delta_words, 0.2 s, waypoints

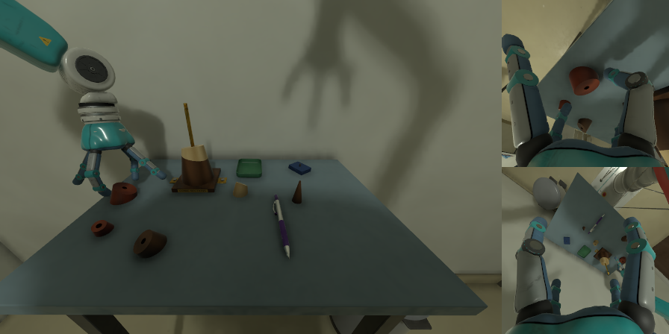R 139 -190 224, 0 100 0, -99 0 13, 126, tips 0 -73 123, 72 0 123, 0 72 123, -72 0 123. L -282 205 304, 8 97 -22, -1 22 98, 71, tips 0 42 123, 94 0 110, 0 -42 123, -92 0 112. Base. Camera 241, 0 48 88, 100 0 0

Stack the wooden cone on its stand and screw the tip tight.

R right 0 L down 11 away 1 tipaway 0 close 15t500494500i502500498m500512500r496500496 B500500500
